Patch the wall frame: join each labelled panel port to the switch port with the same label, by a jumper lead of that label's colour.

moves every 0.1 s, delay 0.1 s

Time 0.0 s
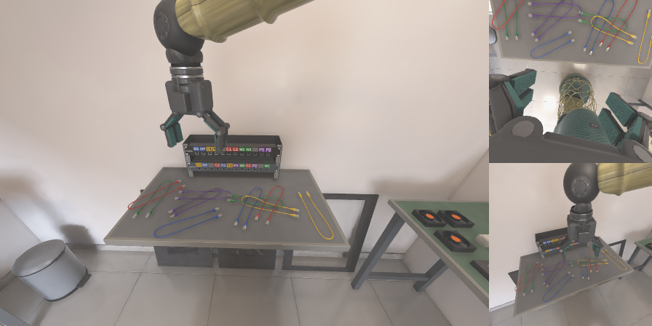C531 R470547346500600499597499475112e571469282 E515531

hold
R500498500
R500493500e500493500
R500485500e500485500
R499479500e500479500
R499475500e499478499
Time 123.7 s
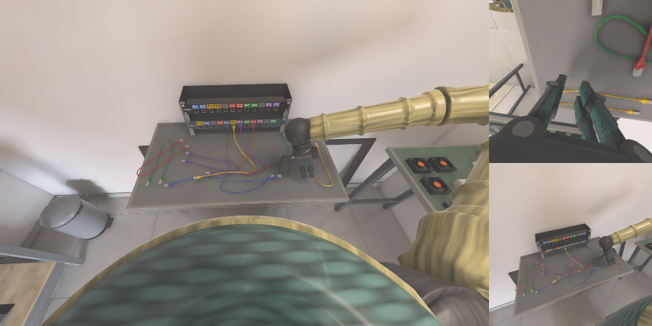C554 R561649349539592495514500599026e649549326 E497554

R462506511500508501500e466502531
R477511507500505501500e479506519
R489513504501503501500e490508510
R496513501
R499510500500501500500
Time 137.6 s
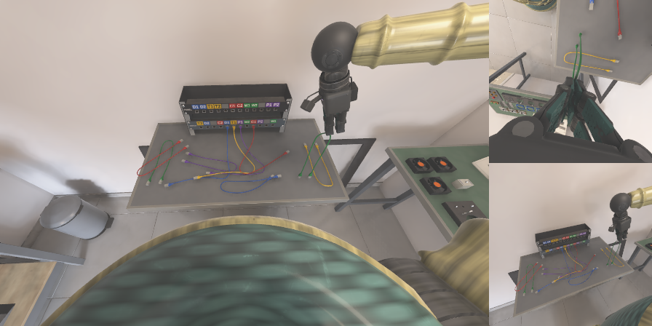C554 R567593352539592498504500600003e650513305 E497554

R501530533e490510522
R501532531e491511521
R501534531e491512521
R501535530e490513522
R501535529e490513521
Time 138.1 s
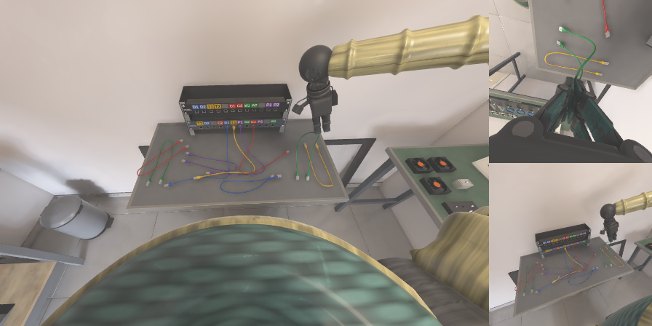C554 R567608368539592498504500600003e646517315 E497554

R501536528e489514521
R501537527e489516521
R501537527e489516521
R501537527e488517521
R501537527e487518521
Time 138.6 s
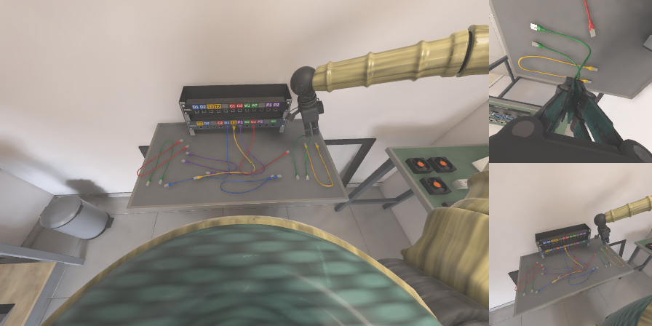C554 R568630385539592498504500600003e638527329 E497554

R501537526e487519520
R501537526e486519520
R501537526e486520519
R500534526e486519518
R501531524e486519517
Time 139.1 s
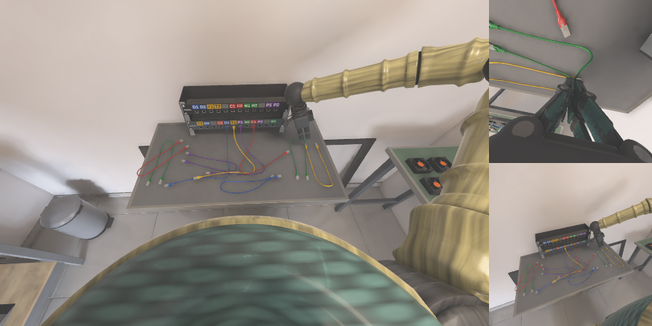C554 R568648398539592498504500600003e631535338 E497554

R500526521e488516514
R501520516e492514510
R500510509
hold
hold
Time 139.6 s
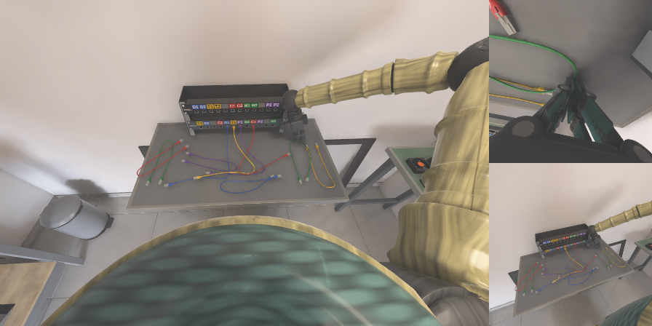C554 R569661408539592499503499600003e626543344 E497554

hold
hold
R499500500
hold
hold
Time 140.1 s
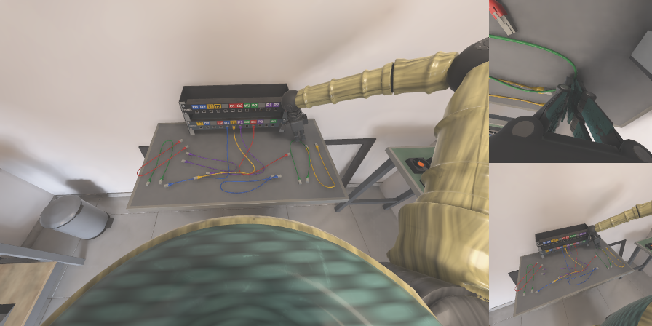C554 R569661407539592499503499600003e626543344 E497554

hold
R499500500500500500524
hold
hold
hold
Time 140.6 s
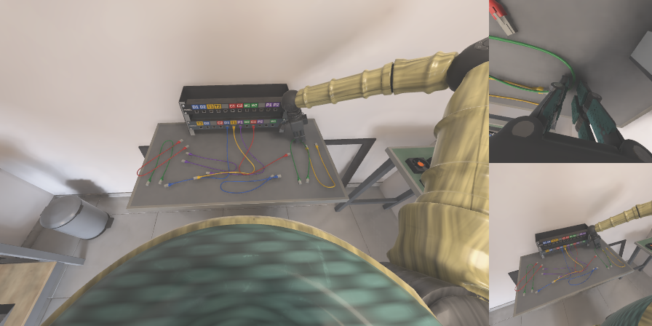C554 R569661407539592499503499600027e626543344 E497554

R500498500
R499488499500499500500
R498478495500496501500
R496476483499486503500e519487482
R494480469499475506500e530490473
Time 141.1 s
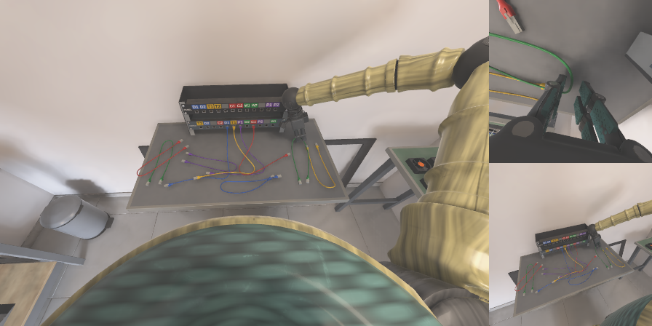C554 R568656406538592500500500600027e627540342 E497554

R492487460498467508500e537494467
R490493456497464509500e538500465
R489497454495462509500e537504465
R489497454494462509500e533506466
R490496453493462508500e530506467
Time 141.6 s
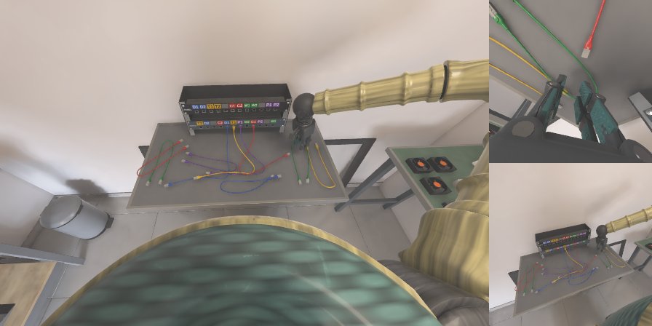C554 R564650386521597514445500583027e646538326 E497554

R490496453492462506500e525507471
R490496454490462505500e520506476
R490497457490464504500e516505481
R492501464491470502500e509504490
R495507473493476501500
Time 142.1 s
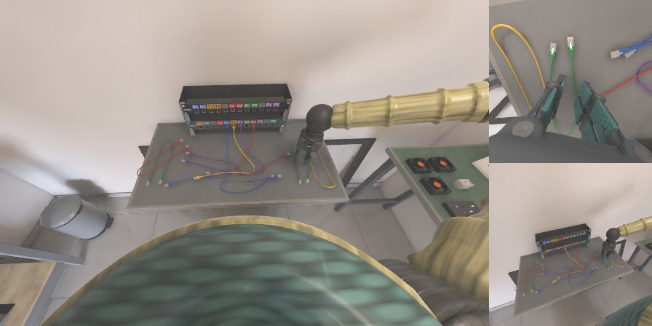C554 R560647361502600506404500528027e658541311 E497554

R497512484494482501500
R498514492496487500500
R499512497497492500500
R499509499498496500500
R500507499499497500500
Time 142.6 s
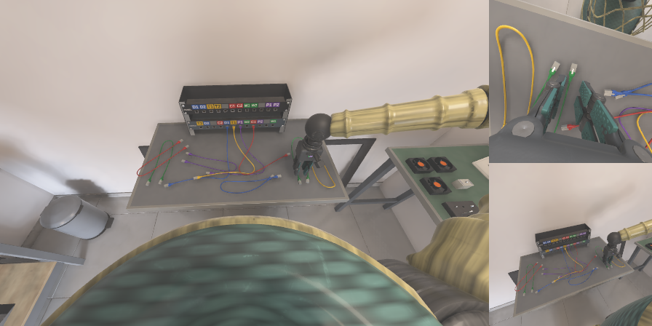C554 R558653353500600497400500496027e658542313 E497554

R500505499
R500503500500499500500
R499502500
hold
hold
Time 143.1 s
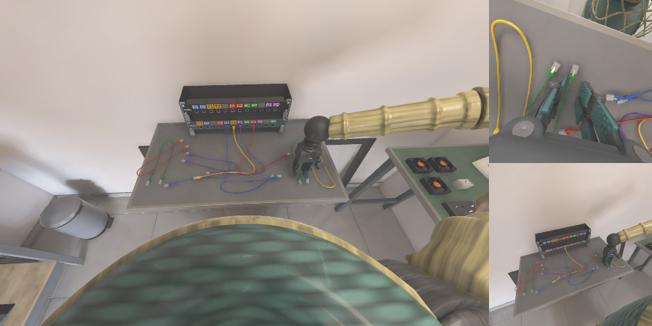C554 R558656353500600497400500493027e658543314 E497554

hold
R501507500500500500493
R501515499e501509503
R501518499
R501516499500501500500
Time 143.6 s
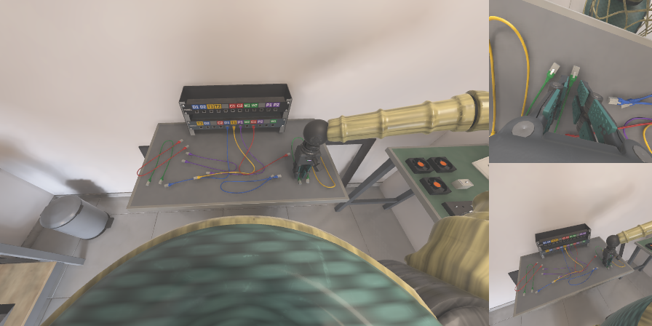C554 R559661353500600497400500493020e657546315 E497554

R501510499
R500503499
hold
R500502499499500500480
hold
